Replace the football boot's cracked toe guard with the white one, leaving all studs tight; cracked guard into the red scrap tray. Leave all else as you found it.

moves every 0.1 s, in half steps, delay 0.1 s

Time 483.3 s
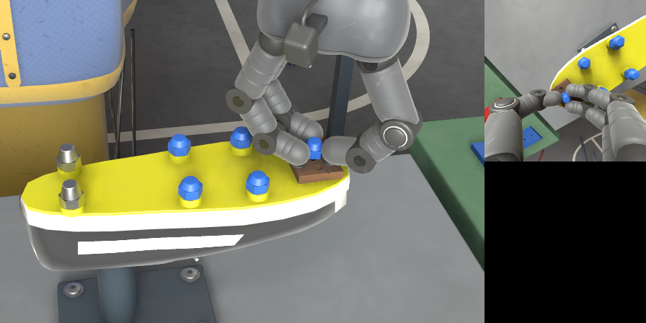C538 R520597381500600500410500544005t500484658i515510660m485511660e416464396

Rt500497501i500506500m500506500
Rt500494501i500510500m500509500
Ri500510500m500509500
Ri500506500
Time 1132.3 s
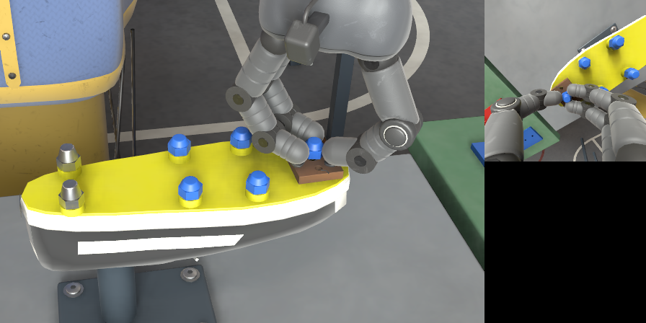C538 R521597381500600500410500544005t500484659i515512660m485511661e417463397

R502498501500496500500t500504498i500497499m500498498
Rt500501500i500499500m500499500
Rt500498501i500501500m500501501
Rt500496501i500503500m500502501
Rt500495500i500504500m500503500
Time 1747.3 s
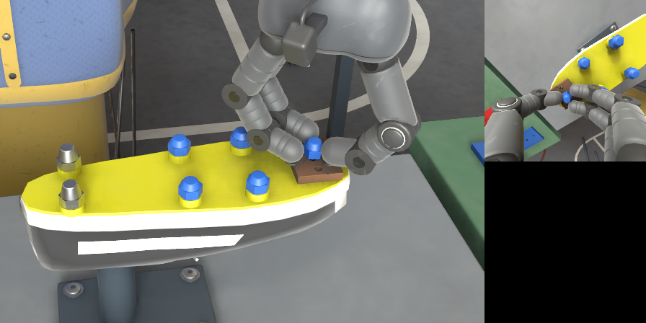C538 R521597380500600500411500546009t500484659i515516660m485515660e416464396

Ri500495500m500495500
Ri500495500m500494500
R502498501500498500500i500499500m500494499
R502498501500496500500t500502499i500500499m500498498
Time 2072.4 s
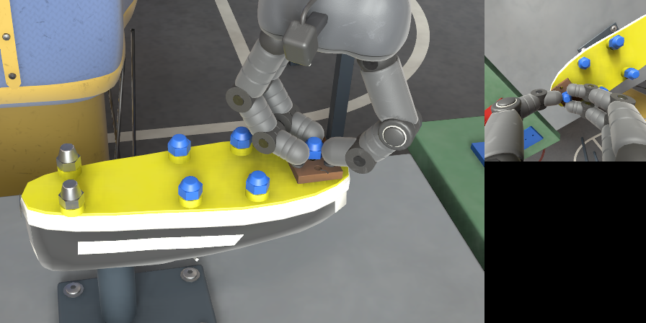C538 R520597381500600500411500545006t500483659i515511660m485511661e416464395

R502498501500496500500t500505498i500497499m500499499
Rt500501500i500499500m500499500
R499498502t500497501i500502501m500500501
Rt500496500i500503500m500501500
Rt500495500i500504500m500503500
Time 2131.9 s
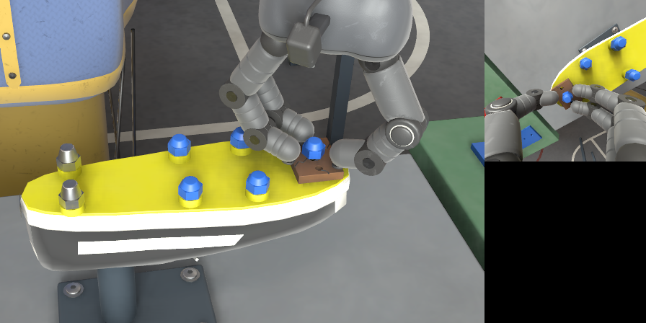C538 R521597380500600500410500544017t500480659i515519660m485519660e416464396

Rt500504500i500496500m500495500
Rt500503500i500496500m500495500
Rt500498500i500496500m500495500
Ri500496501m500495500
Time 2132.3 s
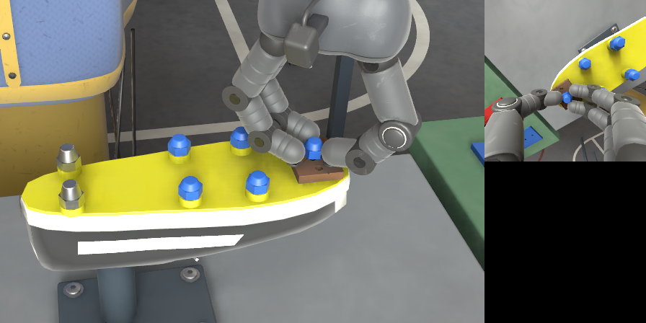C538 R521597380500600500410500544008t500484659i515515660m485514660e416464396

Ri500496501m500494500
Ri500495500m500494499
R502498501500498500500t500501500i500499500m500498499
Rt500503499i500499499m500498498
R502498501500498500500t500504498i500499498m500497497
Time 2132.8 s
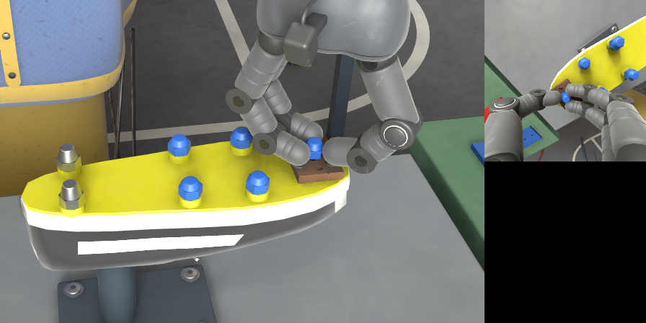C538 R520597381500600500410500544006t500482659i515510661m485511661e416464396

Rt500501499i500501499m500500498
Rt500497500i500506500m500505499
Rt500494500i500509500m500509499
Ri500509500m500508500
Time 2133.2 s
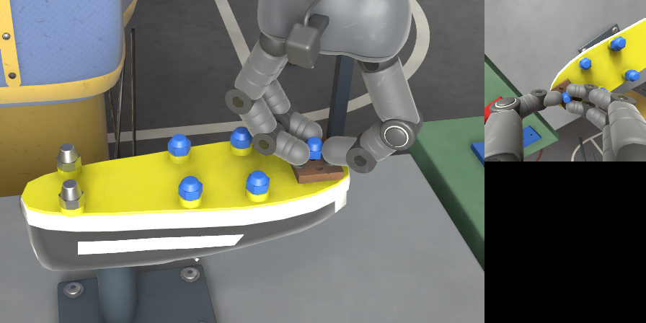C538 R521597381500600500410500543007t500483658i515512660m485513660e416464396

Rm500506500
Ri500502500m500502500
hold
hold
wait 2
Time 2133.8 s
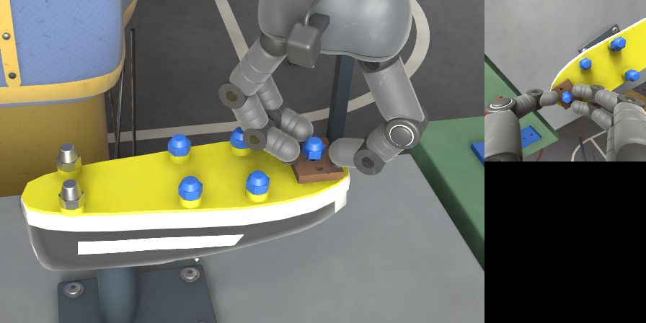C538 R521597380500600500410500543021t500478658i515520660m485521660e416464396

R500500503499502502500t500505500i500496500m500496500
Ri500495500
R500498503500502500500t500505500i500495500m500496500
Rt500503500i500495500m500495500
Rt500503500i500495500
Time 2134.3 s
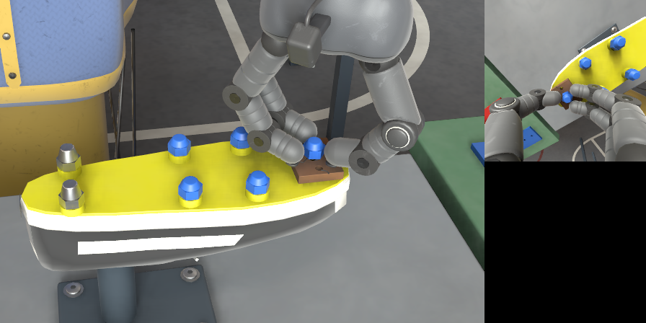C538 R521597381500600500410500544012t500483658i515516660m485517660e417464396

Rt500503500i500495500m500495500
Rt500498500i500495500m500495500
Rt500498500i500500499m500495500
Ri500501500m500495500
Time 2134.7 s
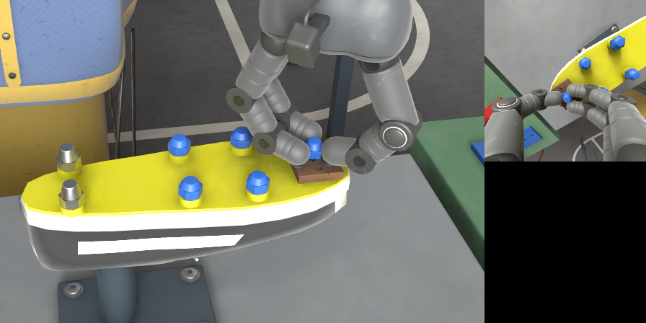C538 R521597381500600500410500544006t500484658i515511661m485512660e417464396

R499498502498498499500t500501500i500499500m500499500
Rt500503499i500497499m500499498
R502498501500498500500i500496499m500498498
Rt500501499i500500499m500501499
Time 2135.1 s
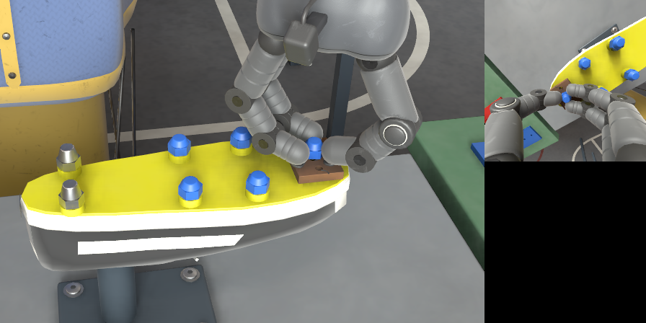C538 R520597381500600499410501543005t500484658i515511660m485511660e416463396

Rt500497500i500506500m500506500
R499498502t500494500i500509500m500509500
Ri500509500m500508500
hold
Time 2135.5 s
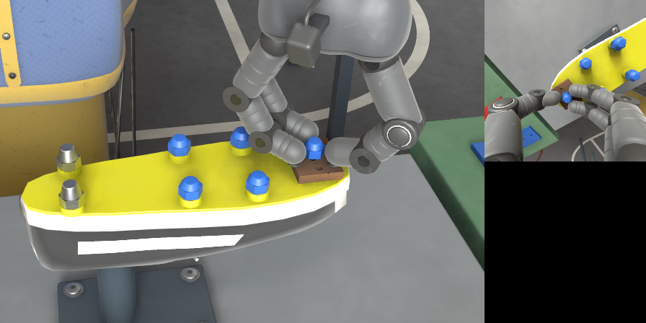C538 R521597381500600500410500543015t500480658i515517660m485517660e417464396

hold
R500498503
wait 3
R500498503500502500500
Rt500505500i500496500m500496500
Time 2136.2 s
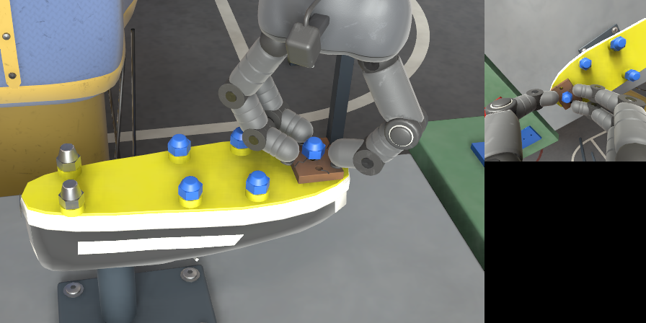C538 R521597381500600500410500543021t500478658i515521660m485521660e417464396

R500498503500502500500i500495500m500495500
Rt500505500i500495500m500495500
Rt500503500i500495500m500495500
Rt500503500i500495500m500495500
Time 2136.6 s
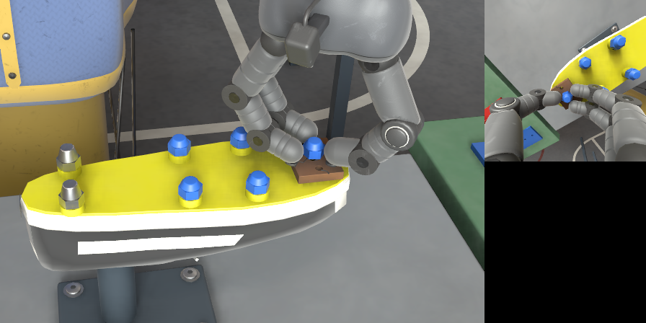C538 R521597381500600500410500544012t500483658i515517660m485516660e417464396

Ri500495500m500495500
Rt500498500i500495500m500495500
Ri500501500m500495500
Rt500500499i500499499m500499499
R502498501500498500500t500503499i500498498m500499498
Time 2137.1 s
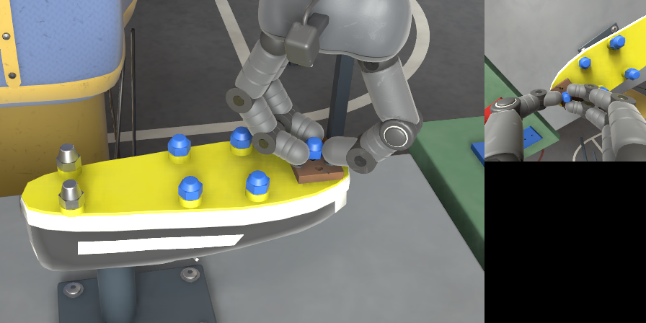C538 R521597381500600500410500544007t500483658i515512660m485510661e416464396

Rt500505498i500496498m500498497
R499498502500498500500t500503499i500497499m500498499
R499498502t500500499i500500499m500500499
Rt500496500i500505500m500506500
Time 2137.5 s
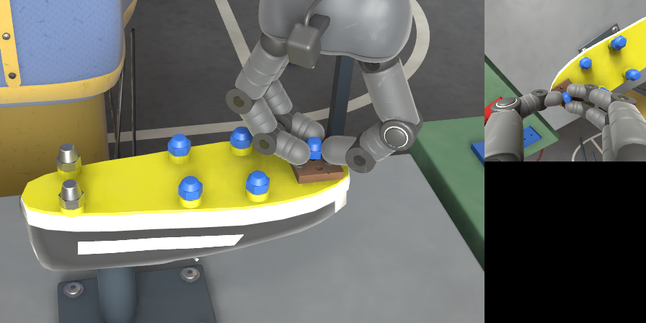C538 R521597381500600500410500543004t500485658i515512660m485511660e416464396

Rt500494501i500508500m500509500
Rt500494501i500508500m500509500
Ri500505501
Rm500502500
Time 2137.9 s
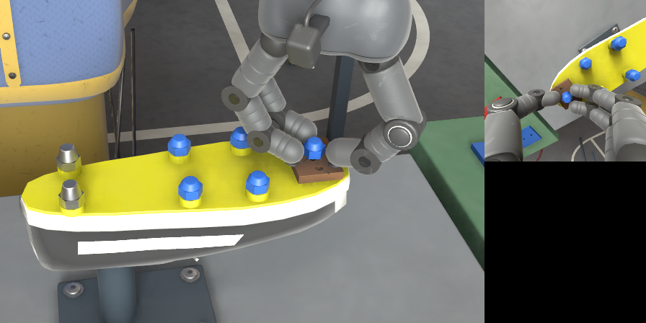C538 R521597381500600500410500543017t500479658i515518660m485519660e417464396

hold
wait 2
R500498503500502500500
Rt500505500i500495499m500496500
R500496503500502500500t500506500
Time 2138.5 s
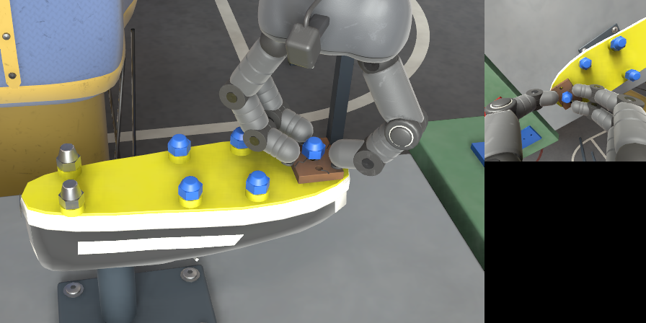C538 R521597381500600500410500543021t500478658i515520660m485521660e417464396

Ri500495500m500496500
R499498502t500504500i500495500m500496500
Rt500503500i500495500m500496500
Rt500503500i500495500m500496500
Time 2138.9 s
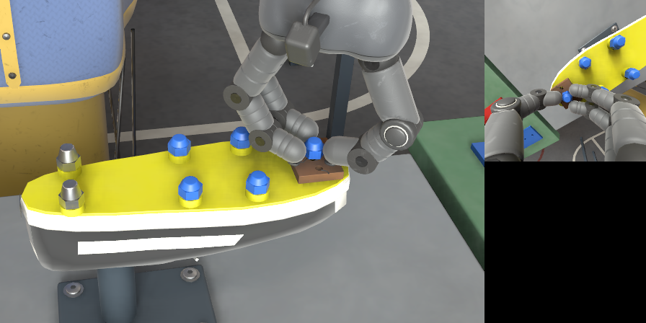C538 R521597381500600500410500544010t500483658i515515660m485516660e416464396

Rt500498500i500495500m500496500
Ri500501500m500495500
R500498503m500495500
Rm500495500
R502498501500498500500t500502499i500498499m500499499
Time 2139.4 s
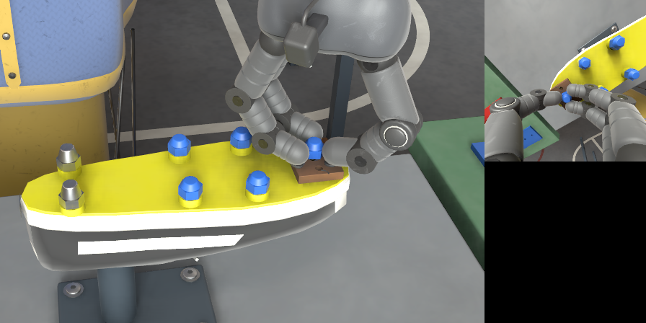C538 R520597381500600500410500544007t500482659i515512660m485511660e416464396

Rt500503499i500497499
R502498501499498502500t500501500i500500499m500502499
Rt500497500i500505500m500506500
Rt500494500i500508500m500509500
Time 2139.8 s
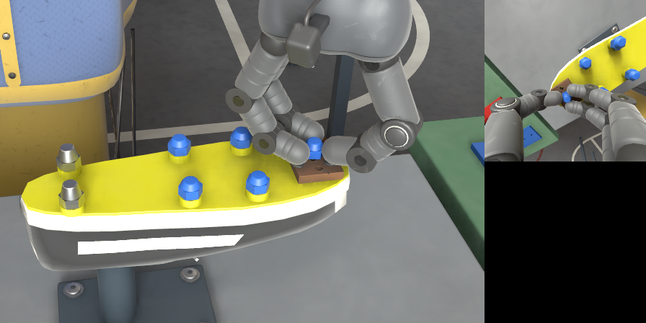C538 R521597381500600500410500543006t500484658i515513660m485512660e417464396

R499498502i500508500m500508500
Ri500505500
Ri500502500
hold
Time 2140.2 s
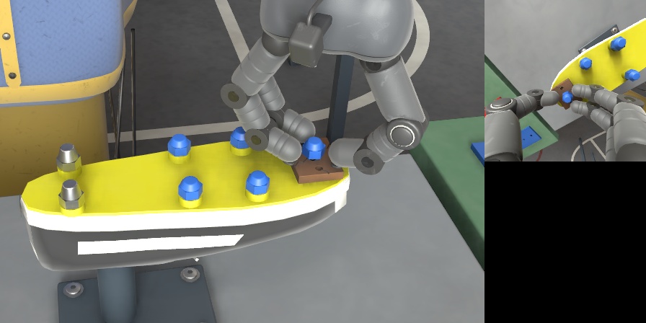C538 R521597381499600500410500543020t500478658i515521660m485521660e417464396

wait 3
R498498503498502499500t500505500i500496500m500496500
Rt500506500i500495500m500495500
R499498502500502500500i500495500m500495500
Rt500503500i500495500m500495500
